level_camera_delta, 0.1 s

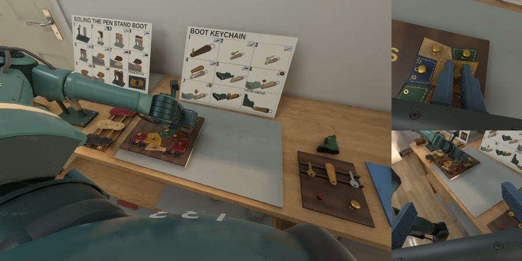R 354 129 18, -67 36 65, 69 -3 72, 110. L -36 437 459, 21 76 62, 95 0 -32, 10. Base. Head 32 47. Camera 502, 0 73 68, 100 0 0

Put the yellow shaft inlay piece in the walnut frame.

R500500500 L501502500500500500490
